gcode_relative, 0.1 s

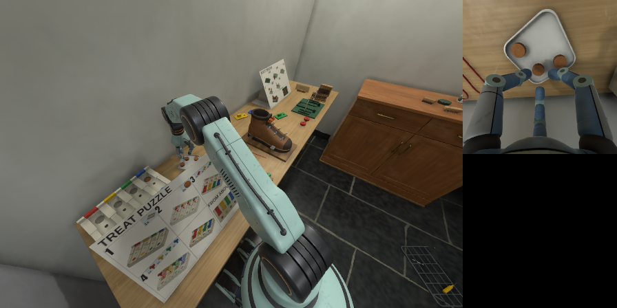R 596 -162 55, 1 0 -100, 56 83 1, 32, tips 0 -24 147, 21 12 146, -20 12 147. Base. Camera 25 146 667, 43 -55 -72, -79 -62 0

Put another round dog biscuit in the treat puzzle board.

G91 G1 X0.3 Y-0.1 Z0.0 A0.0 B0.0 C0.0 S32.0
